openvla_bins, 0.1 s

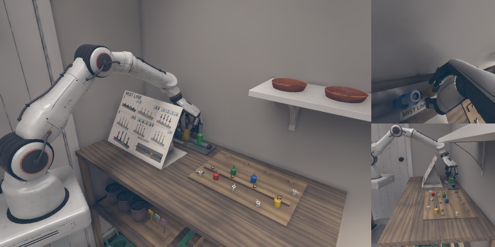R 7 35 1276, -12 91 40, 98 5 18, 43, tips 21 34 176, 33 99 178, 9 98 178, -14 58 88, -31 56 79. Base. Camera 639, 2 -91 -41

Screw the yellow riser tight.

128 128 128 128 116 123 79 128 128 128 128 128 128 128 128 128 128 128 130 128 128 129 128 128 128
